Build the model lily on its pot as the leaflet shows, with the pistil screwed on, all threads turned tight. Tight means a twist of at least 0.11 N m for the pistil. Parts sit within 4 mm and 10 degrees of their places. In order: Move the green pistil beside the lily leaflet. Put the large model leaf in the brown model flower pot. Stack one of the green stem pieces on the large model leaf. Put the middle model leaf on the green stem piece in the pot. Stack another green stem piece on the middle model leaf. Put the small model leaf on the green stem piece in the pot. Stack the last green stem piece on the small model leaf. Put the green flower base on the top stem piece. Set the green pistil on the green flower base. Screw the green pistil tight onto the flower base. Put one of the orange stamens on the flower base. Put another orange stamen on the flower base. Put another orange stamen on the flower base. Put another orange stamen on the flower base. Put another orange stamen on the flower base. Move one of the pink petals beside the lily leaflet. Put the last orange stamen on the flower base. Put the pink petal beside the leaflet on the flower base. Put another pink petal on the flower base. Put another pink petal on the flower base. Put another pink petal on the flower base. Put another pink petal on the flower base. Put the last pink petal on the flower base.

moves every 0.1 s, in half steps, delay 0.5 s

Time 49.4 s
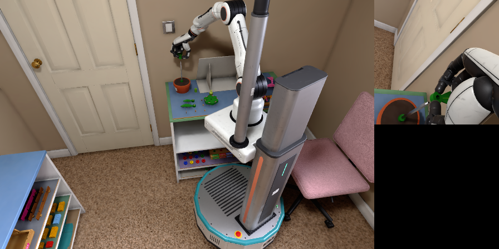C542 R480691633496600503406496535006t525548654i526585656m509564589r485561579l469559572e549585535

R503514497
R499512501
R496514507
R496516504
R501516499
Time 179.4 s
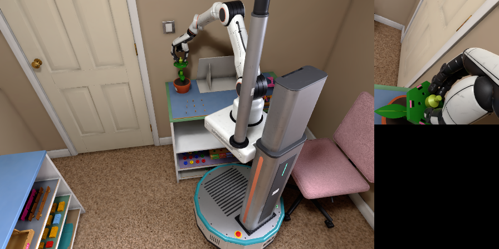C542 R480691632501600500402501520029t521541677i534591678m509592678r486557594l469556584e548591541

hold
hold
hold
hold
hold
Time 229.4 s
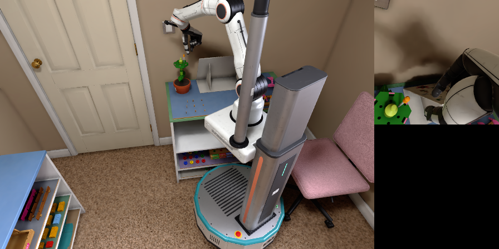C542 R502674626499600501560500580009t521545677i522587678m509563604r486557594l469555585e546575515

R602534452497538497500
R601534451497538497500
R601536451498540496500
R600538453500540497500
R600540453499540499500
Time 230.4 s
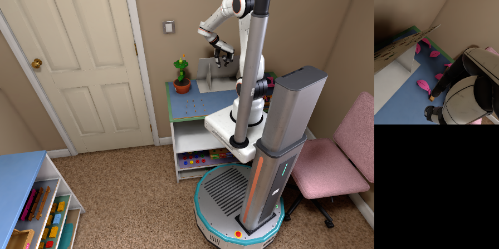C542 R557691601499600500598501521009t521545677i522588678m509562605r486557594l470555585e560569508

R595546454498536496500
R595550454497534497500
R594552456499534499500
R588554456500532497500
R580554459500528497500
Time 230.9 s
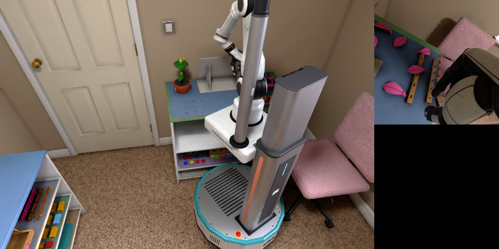C542 R583702589498600500599501485009t521545677i522588678m509562605r486557594l470555585e565570511

R559548470500522497500
R535538483500516497500
R517522491
R504506498500502497500
R499500499
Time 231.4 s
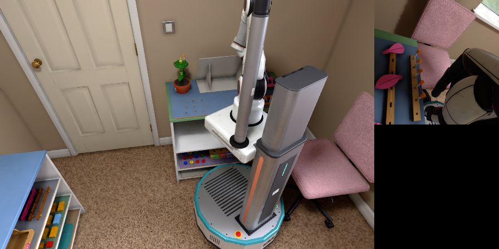C542 R608716577498600499589501455009t521545677i522588678m509562605r486557594l470555585e573574520

R499500499
hold
hold
hold
R499500499
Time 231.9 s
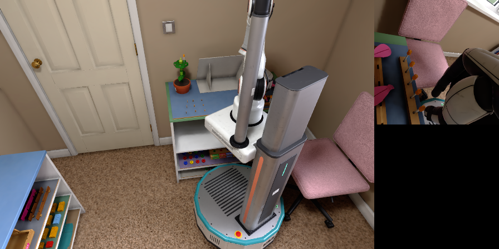C542 R615723574499600499584500446009t521545677i522588678m509562605r486557594l470555585e576576525

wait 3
R497520497
R497542497
R497548497
R499540499501500501500
R500530497
R500522497
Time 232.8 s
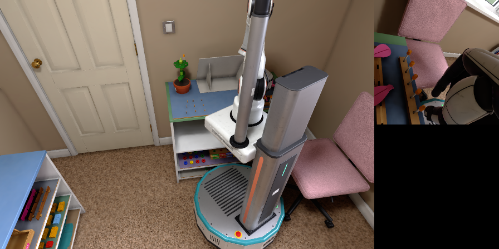C542 R615724574500600499585500447009t521545677i522588678m509562605r486557594l470555585e576577526

hold
hold
hold
Rt500506500i500494500
hold
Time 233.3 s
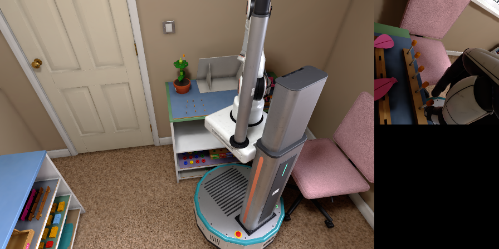C542 R614735573499600499585500447009t521545677i522588678m509562605r486557594l470555585e577582534

Rt500506500i500494500
Rt500506500i501494500
Rt500506500i501494500
Rt501504498i501495498m500500499r500500499
Rt501506497i501493497m500500495r500500496l500501497
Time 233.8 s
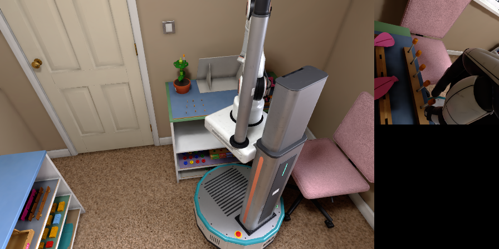C542 R614736573499600500585501447004t521548677i522585679m509562605r486557594l470555585e577582534

Rl501500496
R500496500t500509498i501492498m500500495r500500496l501501496
R500490500m500500496r500500496l501501496
R499484499m500500496r500501496
R500482497m500500496r500501496l500501497
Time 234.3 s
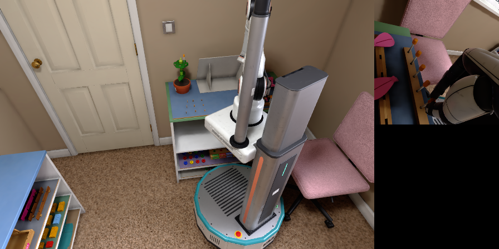C542 R614735573499600500585501447000t521551677i523580679m509562605r486557593l470555584e577582534

R501476499t501508498m500500496r500501496l500501497
R500468500m500500496l500501497
R499470499m500501496r500501497
R499484499
Rr499502499
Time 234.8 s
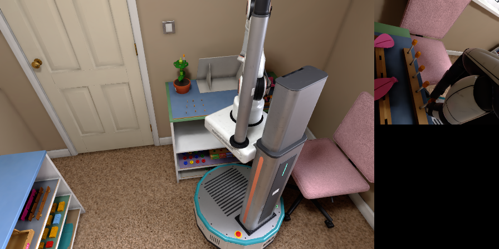C542 R614733573499600500585501447000t521552677i523580679m509562597r486557586l470557578e576581532

hold
hold
R481482507
R457466518
R432454527
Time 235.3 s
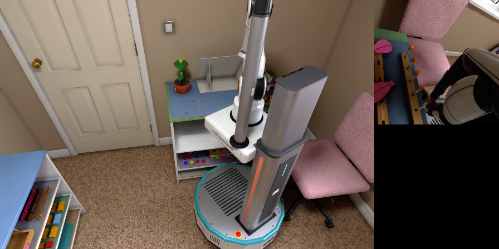C542 R614728573499600500585501447000t521552677i523580679m509564592r486558582l469558575e576578528

R415454534
R408452539
R408456539
R407456540
R407458537
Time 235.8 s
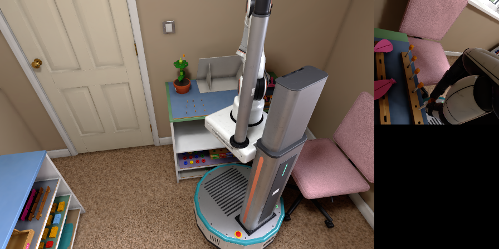C542 R608723576499600500585500447000t521552677i523580679m509564592r485560582l469558575e572576525

R407458537
R404456540
R407458540500494503500
R408460539499488501500
R407460537499482501500
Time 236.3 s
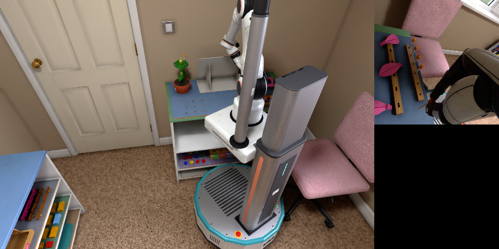C542 R586711586501600500585499447000t521552677i523580679m509564592r485560582l469558575e564576524

R404460540499476501500
R407460540499472501500
R404460540500470500500
R406460539500468500500
R406462539500468500500
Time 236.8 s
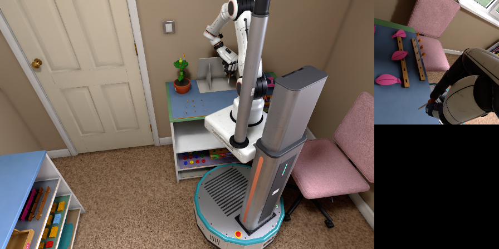C542 R558699597501600499588498452000t521552677i523580679m509564592r485560582l469558575e553579527

R404462540500466500500
R406464539500466500500
R404462540501466499500
R403462542501466499500
R404466540501468499500
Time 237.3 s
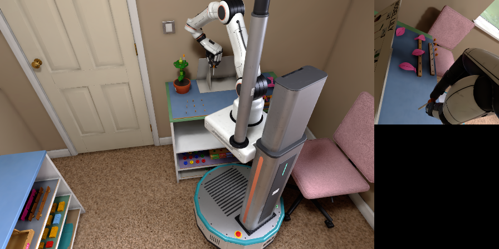C542 R532688608503600497597497477000t521552677i523580679m509564592r485560582l469558575e542584529

R408468539501470501500
R414472535501476501500
R428478532503484500500
R450490522
R471498514503496503500
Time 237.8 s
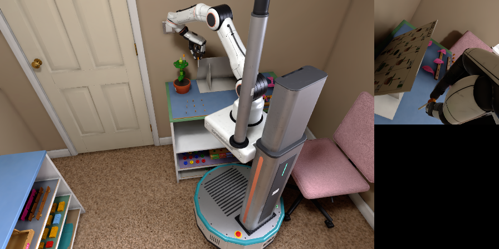C542 R506678619506600497600494508000t521552677i523580679m509564592r485560582l469558575e529593533

hold
R500498503
hold
hold
hold
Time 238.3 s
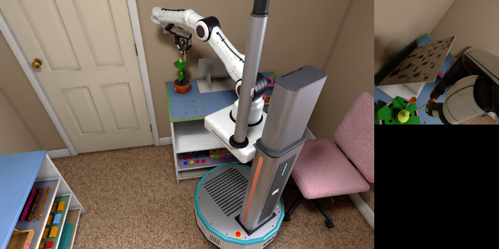C542 R486673627508600499597493523000t521552677i523580679m509564592r485560582l469558575e519606538

hold
Rt502508498r500501499l500500499
R504498498
hold
hold
hold
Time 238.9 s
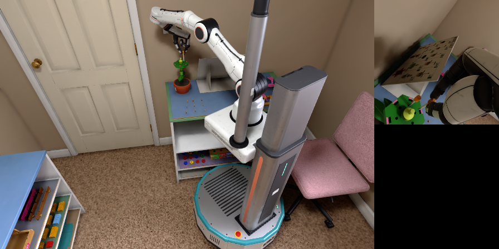C542 R485673628507600500597494523000t521552677i523580679m509564592r485560582l469558575e519606538

R500506497502500504500
R497514494503500508500
R498514496502500507500
R501510499
R506514497
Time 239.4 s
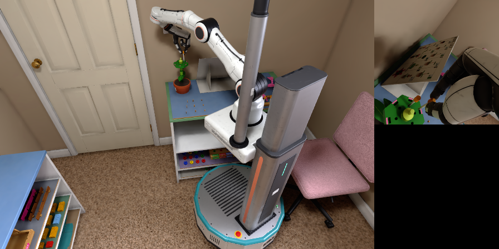C542 R485673628507600500597494523000t522552677i523580679m509564592r486560581l469558574e520606538

R511518494
R510514495
R504504498
hold
hold
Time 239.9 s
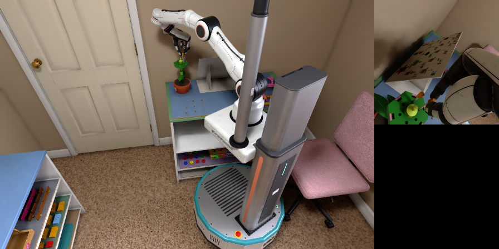C542 R485678627503600501597497523000t522552677i523580679m509564592r486560581l469558574e521603536

hold
R501502499
R500508500
R500512500
R501512499t501506498i501494498
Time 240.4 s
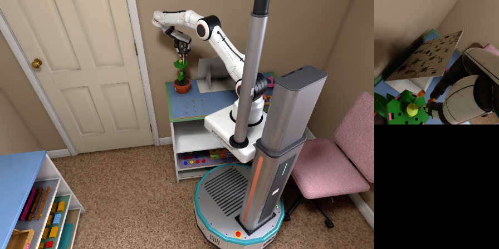C542 R485680627503600501597497523000t522552677i523580679m509564592r486560581l469558574e521603536

Rt500502499i500498499
Rt500499500i500501500
Rt500499500
Rt500498500i500502500
Rt500498500i499503500
Rt500495500i499507500m500499502r500499502l500499502
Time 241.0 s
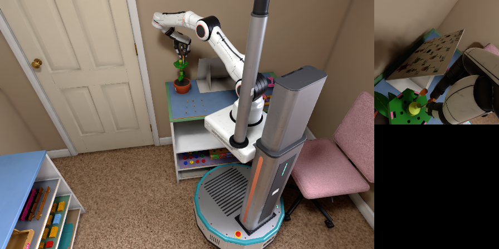C542 R485683627503600501597497523000t522551677i523580679m509564592r486560581l469558574e521603537

Rt500497500i499505500m500499507r500498506
Rt500499500i500502500m500500506r500499506l501498508
Rm500502506r500500505
R503496500m500500503r500501504l501500504
R503478500t500501499m500500503r500500503l501500503
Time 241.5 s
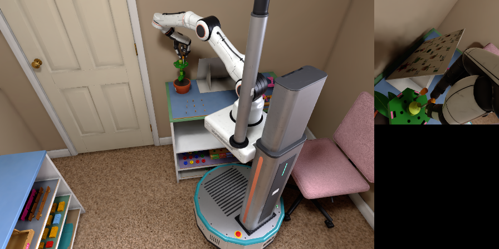C542 R485683627502600501597497523003t522548677i522583679m509564592r486560581l469558574e521603536

R508462497t500499499i500501499m500500503r500500503
R539470484500508500500i499502500m500500503r500499502
R574492472500516500500i499502500r500499502l500500501
R594512464499520501500t500499500m500499502
R599518462497520500500r500499501
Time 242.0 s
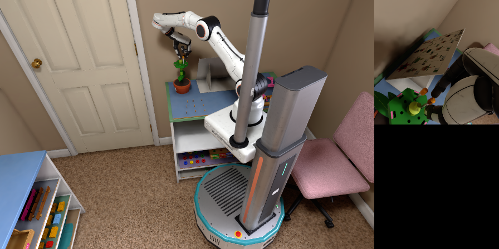C542 R485682627503600501597497524007t522546677i522586679m509563600r486559590l469556582e521603536

R600524461499520499500m500499502r500499501
R600524461499522499500
R603526461499524499500
R600526464499524499500
R601530462499524499500
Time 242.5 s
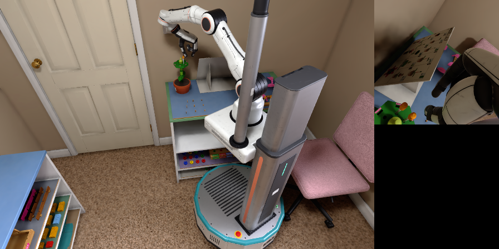C542 R498679622502600501599498514009t522545676i522588678m509563604r486558593l469556584e529593532

R597528461499524499500
R599528462497526497500
R596528463497526497500
R597530464499524499500
R600530461499526499500
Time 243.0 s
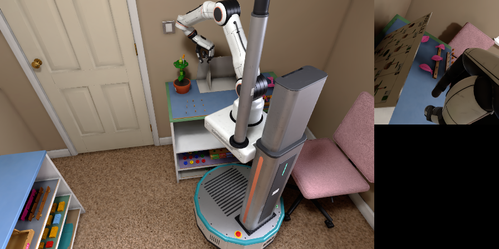C542 R528687611501600500600499491008t522545676i522588678m509562606r486557594l469556584e544581526

R599530462499526499500
R599532462499526499500
R597530461499524499500
R596530463499524499500
R599532462501524499500
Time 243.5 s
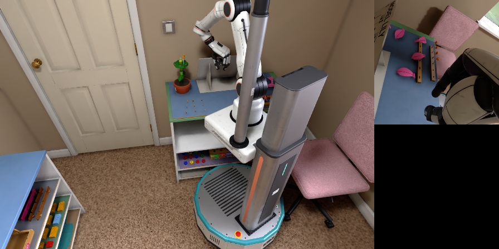C542 R552694602501600499596499471008t522545676i522588678m509562606r486557594l469556584e552578524

R596534463501524499500
R594534461499524499500
R596534463499522499500
R596534465500520497500
R593536466500520497500
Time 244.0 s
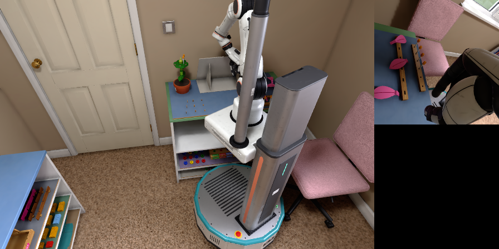C542 R581704591500600498585500447008t522545676i522588678m509562606r486557594l469556584e564576524

R589538464499520499500
R582536469500518497500
R561530477500514497500
R537522485500508497500
R519514493500504497500
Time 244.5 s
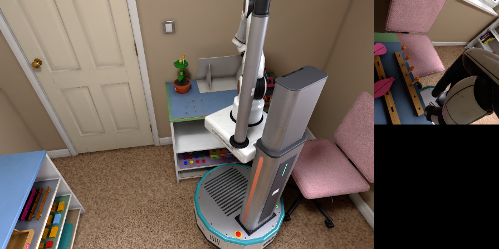C542 R608714581499600499571500430008t522545676i522588678m509562606r486557594l469556584e575578528

hold
hold
hold
hold
hold
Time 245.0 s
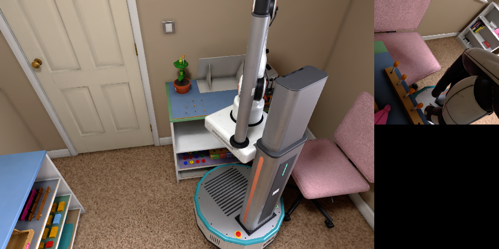C542 R624723575498600499561500421008t522545676i522588678m509562606r486557594l469556584e583581531

R497498497
R496498499
hold
hold
hold
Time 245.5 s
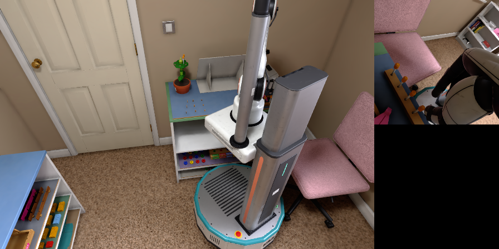C542 R625723575499600499561499421008t522545676i522588678m509562606r486557594l469556584e583581532

R499522499503500500500
R499544499
R500548497
R499540499503500500500
R499530499
R500522497
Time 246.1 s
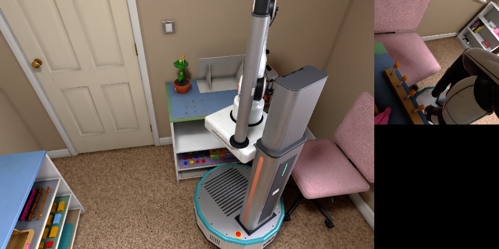C542 R624724575499600499561500421008t522545676i522588678m509562606r486557594l469556584e583582533

R500510500
R499502499
hold
Rt500502501i501496500
Rt500504501i501494500
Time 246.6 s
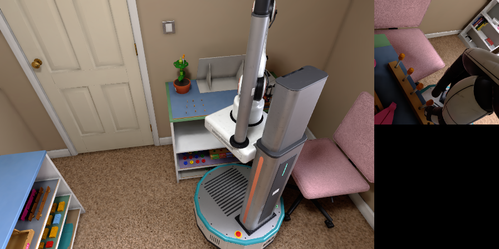C542 R624735575499600500561501421008t522545676i522588678m509562606r486557594l469556584e585587538

Rt500505500i501494500
Rt500506500i501494500
Rt499506500i500494500
Rt500501499i500498499
Rt500504498i500495498m500500498r500500499l501500499
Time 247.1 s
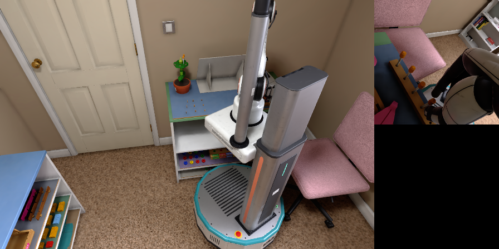C542 R624736575499600501561501421005t522547677i522584679m509562606r486557594l469556584e585587538

Rt501507497i501493497m500499495r500500496l501501496
hold
R500492497m500500495r500500496l501501496
R500484497m500500495r500500496l501501497
R499480499r500501496l500501497
